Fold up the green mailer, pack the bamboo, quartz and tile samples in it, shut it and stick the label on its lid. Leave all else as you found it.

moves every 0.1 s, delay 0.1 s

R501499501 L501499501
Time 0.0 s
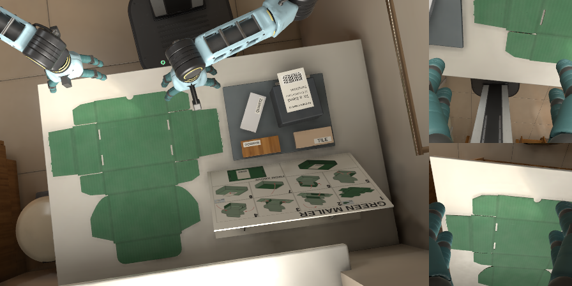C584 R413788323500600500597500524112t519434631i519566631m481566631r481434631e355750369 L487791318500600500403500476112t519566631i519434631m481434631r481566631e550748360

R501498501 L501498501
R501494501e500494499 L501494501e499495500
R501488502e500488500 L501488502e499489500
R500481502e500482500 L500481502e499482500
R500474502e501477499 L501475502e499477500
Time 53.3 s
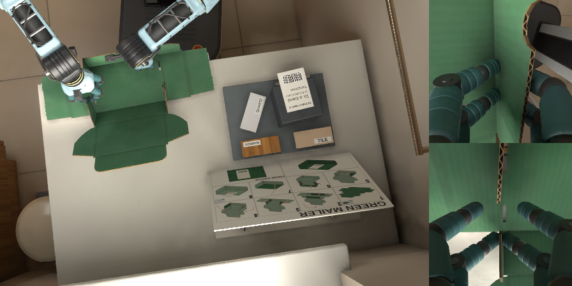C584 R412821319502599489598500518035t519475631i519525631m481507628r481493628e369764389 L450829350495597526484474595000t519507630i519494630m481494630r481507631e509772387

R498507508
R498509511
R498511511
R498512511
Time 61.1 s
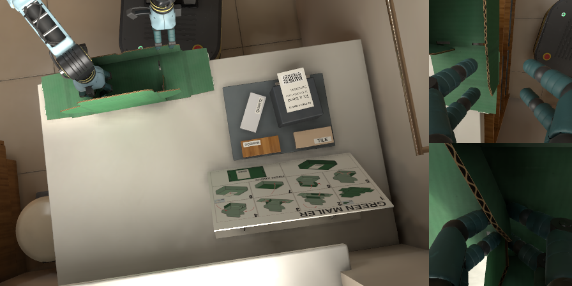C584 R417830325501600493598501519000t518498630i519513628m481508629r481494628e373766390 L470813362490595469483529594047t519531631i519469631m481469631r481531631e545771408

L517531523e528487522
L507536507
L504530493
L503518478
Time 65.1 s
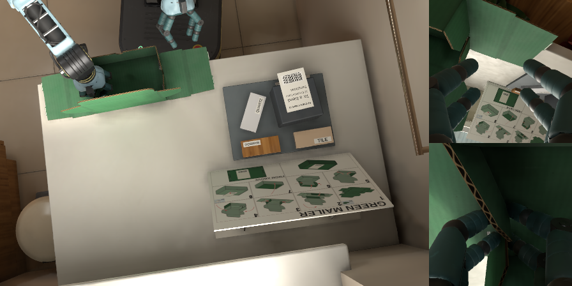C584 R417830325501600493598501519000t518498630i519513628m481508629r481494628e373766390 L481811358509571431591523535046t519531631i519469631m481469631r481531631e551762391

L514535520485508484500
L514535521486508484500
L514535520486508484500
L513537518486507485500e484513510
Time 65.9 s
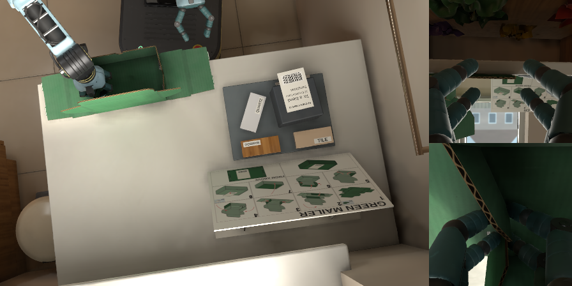C584 R417830325501600493598501519000t518498630i519513628m481508629r481494628e373766390 L489838366516542411598500517046t519531631i519469631m481469631r481531631e540771399

L502520495
hold
hold
hold
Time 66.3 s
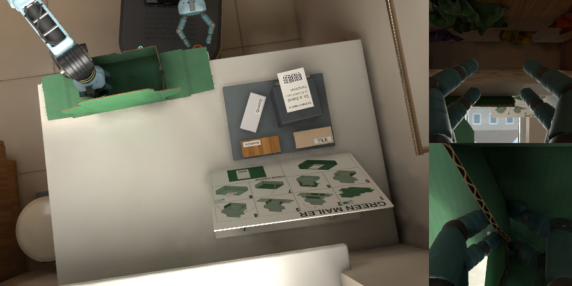C584 R417830325501600493598501519000t518498630i519513628m481508629r481494628e373766390 L490843365516543411598500517046t519531631i519469631m481469631r481531631e539772399

hold
L501500498
L502500492
L503500485
L503500479500499500500
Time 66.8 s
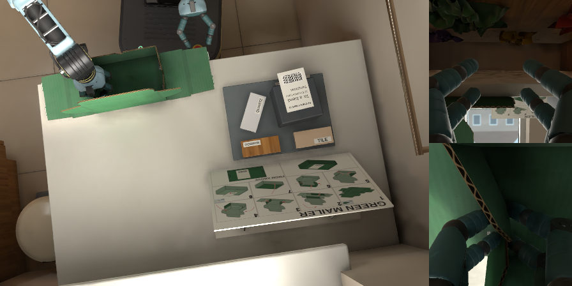C584 R417830325501600493598501519000t518498630i519513628m481508629r481494628e373766390 L490843363516543411598500517046t519531631i519469631m481469631r481531631e539771399

L504497478
L505487484502500500500
L507477492504501500500e521487489
L507469497507504498500
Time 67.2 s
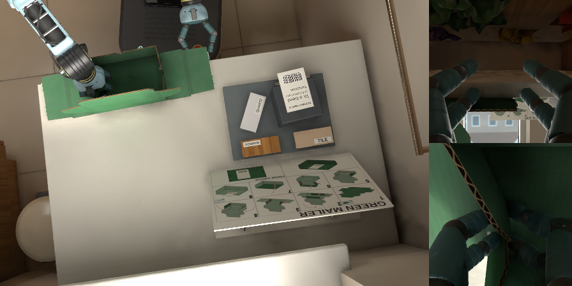C584 R417830325501600493598501519000t518499630i519513628m481508629r481494628e373766390 L492839358516545412598500518046t519531631i519469631m481469631r481531631e543769396

L507466498509507496500
L505464497512510494500
L503463496513511494500
L500463494514512494500
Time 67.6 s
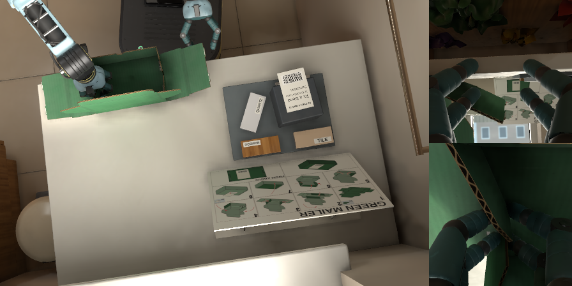C584 R417830325501600493598501518000t518499630i519513628m481508629r481494628e373766390 L493826358509558419599491505046t519531631i519469631m481469631r481531631e554761392

L497464493514513494500
L493465492516513495500e519472485
L489466491517513496500
L486468489518512498500
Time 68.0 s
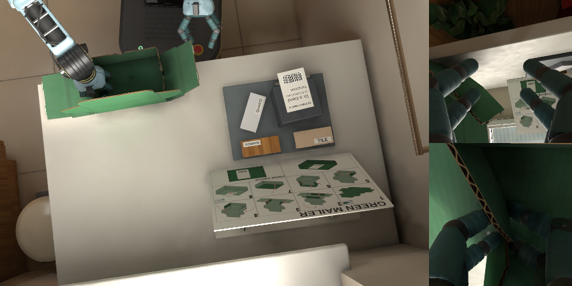C584 R417830325501600493598501518000t518499630i519513628m481508629r481494628e373766390 L492816356502570429599486490046t519531631i519469631m481469631r481531631e561751387

L484470487518511499500
L480475484518508502500
L477480481518506504500
L474485477518503505500
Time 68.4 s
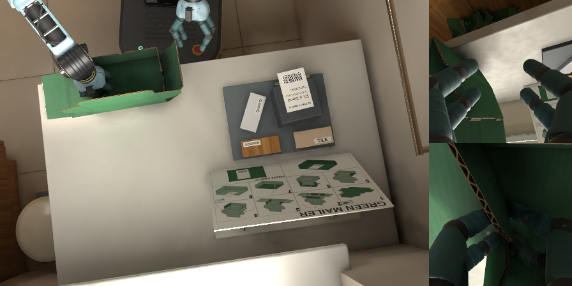C584 R417830325501600493598501518000t518499630i519513628m481508629r481494628e373766390 L485807352495584445597491476046t519531631i519469631m481469631r481531631e563745381

L474488475518501505500
L473492475518498506500
L472496477518496506500m500500501
L470501481517494506500
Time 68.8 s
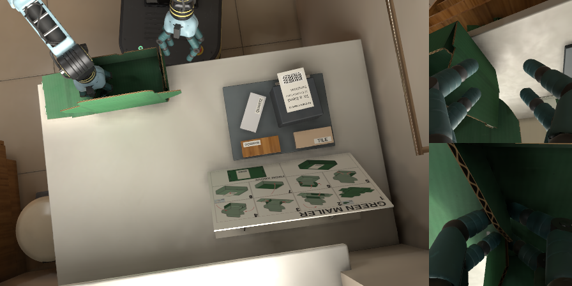C584 R417830325501600493598501518000t518499630i519513628m481508629r481494628e373766390 L476804344489593464597502477046t519531631i519469631m481469631r481531631e557743374

L469504486515493505500
L478504492510494504500m500499500
L488502496505497502500
L496500498
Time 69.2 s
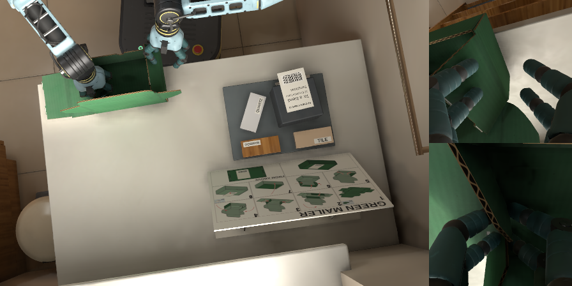C584 R417830325501600493598501518000t518499630i519513628m481508629r481494628e373766390 L468805341487596476598509484046t519531631i519469631m481472631r481531631e550745369

Lm500495500
Lm500494500
hold
R501512501504501500500 Lm500493501
R501512501507501500500 L498502500501499500500m500492501
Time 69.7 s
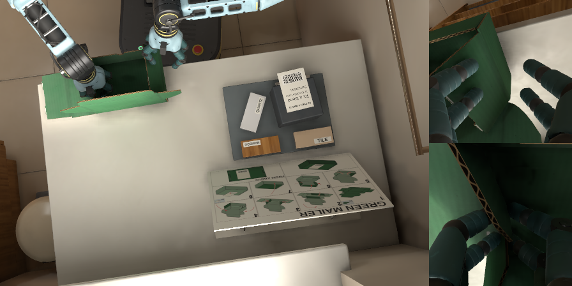C584 R417830325501600494598501518000t518499630i519513628m481508629r481494628e373766390 L468805341487596477598510484046t519531631i519469631m481472631r481531631e550745369

R501512501507501500500 L492506499504495500500
L486512498508490500500m500492501
L482517498510487500500m500492501
L482520500510485500500
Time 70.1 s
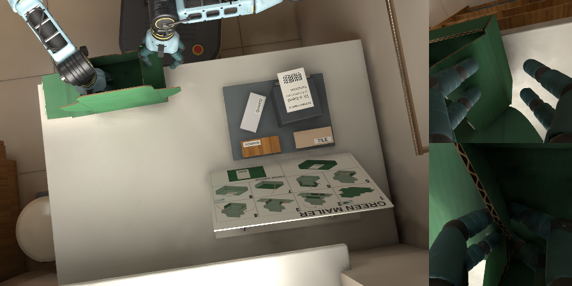C584 R417830325500600500598500518000t518499630i519513628m481509629r481494628e375766387 L465808341489598483599511494045t519531631i519470631m481468631r481531631e545748367

L484522501508486499500i500499500e477510495
L488523501507486498500i500496501m500500499
L493525501506489496500i500494501m500504499
L498525501505491494500i500494501m500505499
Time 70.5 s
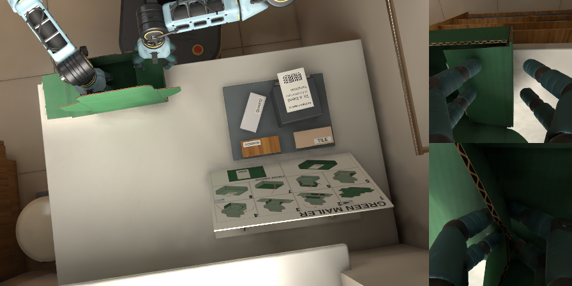C584 R417830325500600500598500518000t518499630i519513628m481509629r481494628e375766387 L460816341493599490599508511045t519531631i519471631m481465631r481531631e537751366

R501511501500500500500 L505524502503495493500m500504500
L510522502501498494500
L510515501500499496500
L506509500
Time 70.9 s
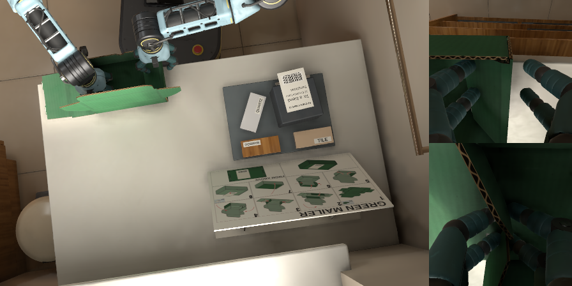C584 R417830325500600500598500519000t518499630i519513628m481509629r481494628e375766387 L462823342500600493599501516049t519531631i519466631m481468631r481531631e534753367

hold
L501502499500500499500i500502500
hold
Li500503500
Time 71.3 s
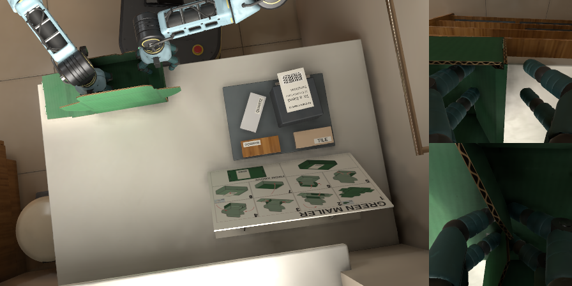C584 R417830325500600500598500519000t518499630i519513628m481509629r481494628e375766387 L462823342501600493599500516049t519531631i519466631m481468631r481531631e534753367

Lt500496500i500501500r500495500
L502500499501500500500i500500499m500500501
L502500499502500500500t500496500i500500499m500500501r500495500
L502500499t500496500i500501500m500501500r500495500
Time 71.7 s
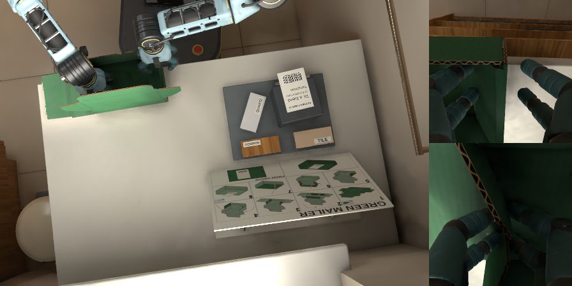C584 R417830325500600500598500519000t518499630i519513628m481509629r481494628e375766387 L463823342501600494599500516046t519527631i519465631m481467632r481527631e534753367

Lt500496500i500500501m500501499r500495500
Lt500496500r500495500
Lt500496501m500501500r500495500
Lt500496500m500501500r500496500
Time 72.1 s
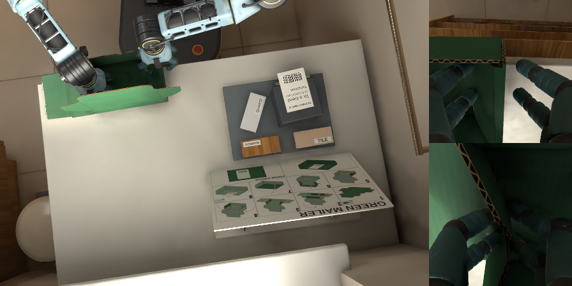C584 R417830325500600500598500519000t518499630i519513628m481509629r481494628e375766387 L463823342501600494599500516042t519522631i519464631m481466631r481521631e534753367

Lt500496500m500501500r500496500
Lt500495500m500501500r500496500
L501500499t500496500r500496500
Lt500495500m500501500r500496500
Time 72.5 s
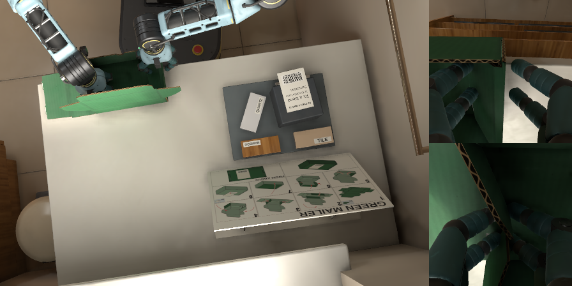C584 R417830325500600500598500519000t518499630i519513628m481509629r481494628e375766387 L463823342501600494599500516037t519517631i519464632m481466631r481517631e534753367

Lt500495500i500500499m500501500r500496500
L501500499t500495500m500501500r500496500
Lt500495500m500501500r500496500
Lt500495500m500501500r500496500
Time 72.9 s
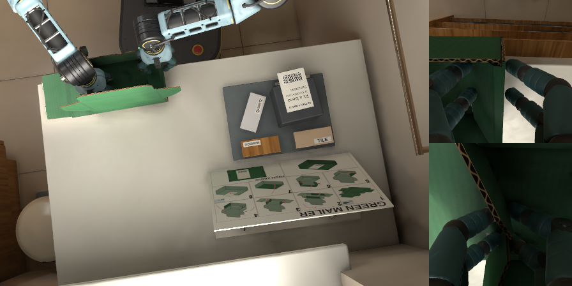C584 R417830325500600500598500519000t518499630i519513628m481509629r481494628e375766387 L463823342501600494599500516032t519511631i519463631m481465631r481512631e534753367

L500500500t500499500m500501500r500496500
Lt500501500m500501500r500496500
L500499499t500498499r500499499
Lt500487494i500519497m500519496r500484492
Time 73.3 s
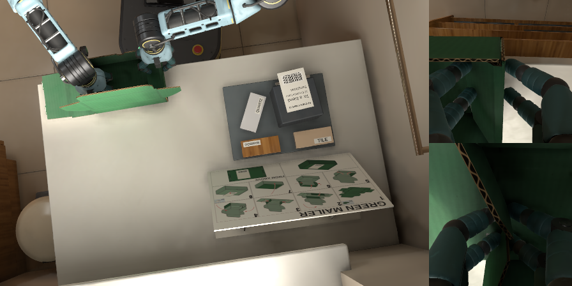C584 R417830325500600500598500519000t518499630i519513628m481509629r481494628e375766387 L463823342501600494599500516032t519511631i519463631m481464631r481510631e534753367

Lt500477488i500536490m500536489r500469480
Lt500473483i500544483m500544481r500462471
Li500532486m500533484
Li500530487m500531486
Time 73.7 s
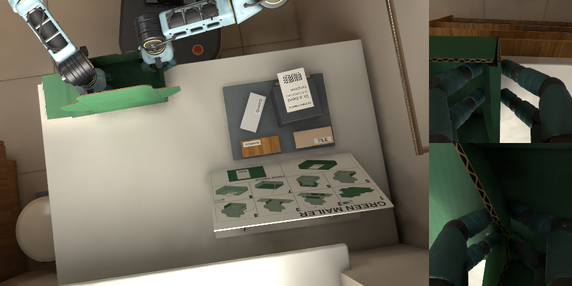C584 R417830325499600500598501519000t518499630i519513628m481509629r481494628e375766387 L464823342501600494599500516011t519504629i519478629m481478629r481504629e535753367

Lr500467474
Lt500481487i500522490m500524489r500471476
L495499499
L495498499
hold
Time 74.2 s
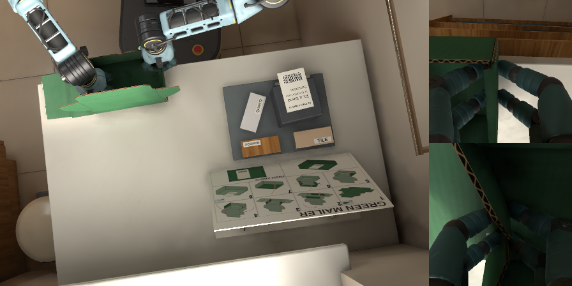C584 R417830325499600500598501519000t519499630i519513628m481509629r481494628e375766387 L464823342501600494599499516003t519502627i519483628m481482628r481502628e535753367

L495498499
L495497499
hold
L495497499
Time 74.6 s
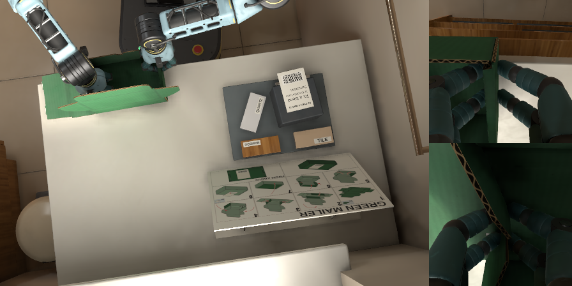C584 R417830325499600500598501519000t519499630i519513628m481509629r481494628e375766387 L464822342502600494599499516003t519502627i519482628m481482628r481501628e535753367

hold
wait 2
Lt500484490i500519492m500521491r500475481
Lt500488493i500512496m500514495r500481487
L495500499501501500500t500491496i500506498m500508498r500485491
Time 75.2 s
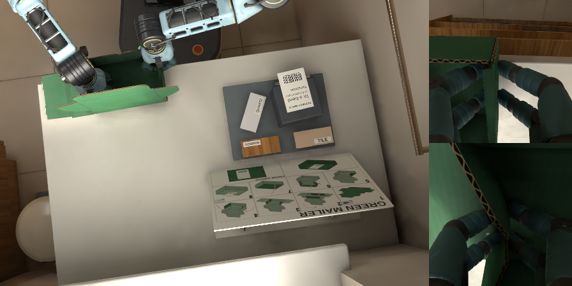C584 R417830325499600500598500519000t519499630i519513628m481509629r481494628e375766387 L464822342502600494599499516004t519502627i519482628m481482628r481502628e535753367

L495501499501500499500t500494497i500503499m500505499r500488493
L495502499501500498500t500495498i500501500m500502500r500491495
L495502499500500498500t500496498i500499501m500501500r500492496
L495502499500500498500i500498500m500499500r500493496
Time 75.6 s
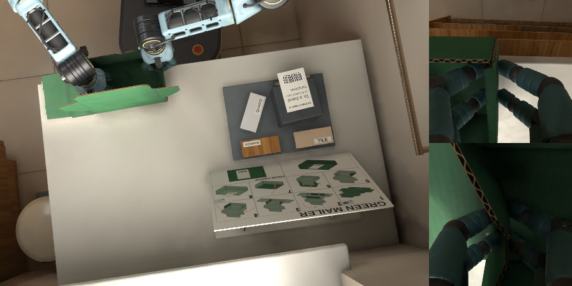C584 R417830325499600500598501519000t519499630i519513628m481509629r481494628e375766387 L464822342504600495599497517006t519503628i519481628m481481629r481503628e533753366

L495502499500500498500t500496498i500498500m500499500r500493496
R500511502 L495503499501500497500t500496498i500499500m500497500r500493496
L495503499t500492498i500504499m500505499r500489496
L495503499500500497500m500505499r500490496
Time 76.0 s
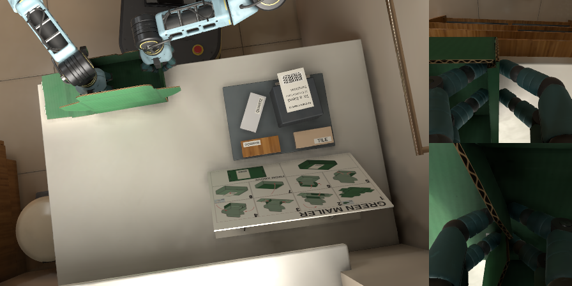C584 R417830325499600500598501519000t518499630i519513628m481509629r481494628e375766387 L464823342507600496598494517009t519504629i519479629m481479629r481504628e531753366

L495504499500500498500t500493498i500503500r500490497
L495505499500500497500
L495506499i500501500m500502500r500491497
Lr500491496
